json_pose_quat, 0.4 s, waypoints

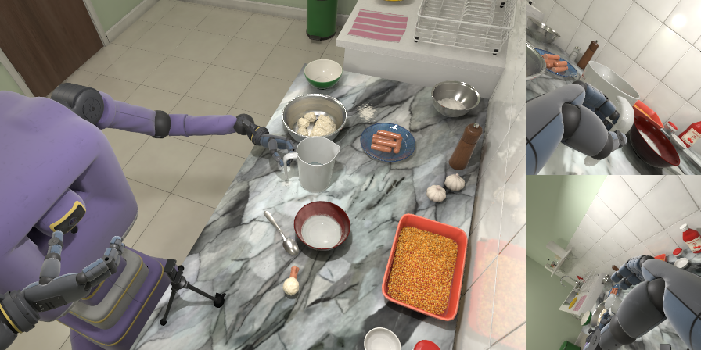R 450 -87 468, -29 95 -7, 95 28 -13, 83, tips 17 -11 104, 26 92 107, 7 92 107. L 561 469 107, 57 -79 -21, -82 -58 -2, 4, tips 17 -30 105, 26 -49 106, 7 -49 106. Camera 882 -226 1004, -32 54 -78, 91 41 -8
{"right": {"position": [0.450, -0.087, 0.468], "rotation": [0.573, -0.475, -0.557, -0.368], "gripper": 0.083, "thumb": [0.017, -0.011, 0.104], "index": [0.026, 0.092, 0.107], "middle": [0.007, 0.092, 0.107]}, "left": {"position": [0.561, 0.469, 0.107], "rotation": [0.281, 0.689, -0.363, 0.560], "gripper": 0.004, "thumb": [0.017, -0.030, 0.105], "index": [0.026, -0.049, 0.106], "middle": [0.007, -0.049, 0.106]}}

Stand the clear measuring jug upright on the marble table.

{"right": {"rotation": [0.573, -0.475, -0.557, -0.369]}, "left": {"position": [0.561, 0.468, 0.106], "rotation": [0.283, 0.692, -0.361, 0.557], "gripper": 0.010, "thumb": [0.016, -0.025, 0.106], "index": [0.026, -0.053, 0.107], "middle": [0.007, -0.053, 0.107]}}
